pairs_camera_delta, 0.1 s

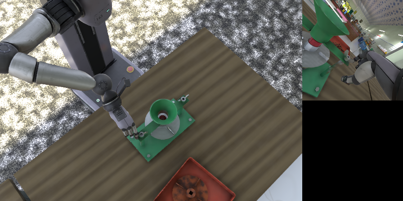R -69 107 1018, 17 59 79, 52 62 -58, 31, tips 12 10 105, 13 72 105, 5 37 63, -8 34 56. Base. Camera 1139, 0 -37 -93

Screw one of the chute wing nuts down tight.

position x=+7 y=-28 z=+11 rotation rx=+0.0 ry=-0.1 rz=+0.1 grip=-1 thumb thumb_x=+0 thumb_y=+0 thumb_z=+0 index index_x=-1 index_y=-2 index_z=+0 middle middle_x=+0 middle_y=+1 middle_z=+0 ring ring_x=+0 ring_y=+0 ring_z=+0 | base forward=+0 left=+0 turn_left=+0.0
